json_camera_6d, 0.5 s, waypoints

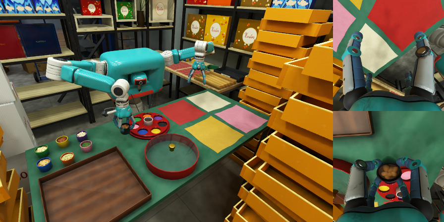R -212 80 905, -4 85 53, 18 -51 84, 49, tips 0 -29 123, 31 0 123, 0 33 123, -31 0 123. L 206 -215 1207, -4 85 53, -81 28 -51, 126, tips 0 73 123, 73 0 123, 0 -73 123, -73 0 123. Base. Camera 648, 4 -85 -52
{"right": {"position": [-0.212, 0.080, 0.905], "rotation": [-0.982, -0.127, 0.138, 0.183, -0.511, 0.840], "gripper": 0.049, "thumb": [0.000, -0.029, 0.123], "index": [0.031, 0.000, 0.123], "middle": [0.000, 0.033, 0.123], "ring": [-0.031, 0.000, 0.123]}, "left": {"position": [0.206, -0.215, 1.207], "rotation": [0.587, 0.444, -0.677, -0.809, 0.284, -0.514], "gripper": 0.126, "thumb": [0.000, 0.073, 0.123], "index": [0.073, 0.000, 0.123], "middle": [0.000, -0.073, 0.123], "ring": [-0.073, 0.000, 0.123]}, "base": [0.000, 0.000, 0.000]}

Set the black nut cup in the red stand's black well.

{"right": {"position": [-0.054, 0.021, 1.007], "rotation": [-0.997, -0.070, 0.034, 0.066, -0.523, 0.850], "gripper": 0.034, "thumb": [0.000, -0.020, 0.120], "index": [0.018, 0.000, 0.119], "middle": [0.000, 0.018, 0.119], "ring": [-0.018, 0.000, 0.119]}, "left": {"position": [0.206, -0.215, 1.208], "rotation": [0.587, 0.444, -0.677, -0.809, 0.284, -0.515], "gripper": 0.126, "thumb": [0.000, 0.073, 0.123], "index": [0.073, 0.000, 0.123], "middle": [0.000, -0.073, 0.123], "ring": [-0.073, 0.000, 0.123]}, "base": [0.000, 0.000, 0.000]}
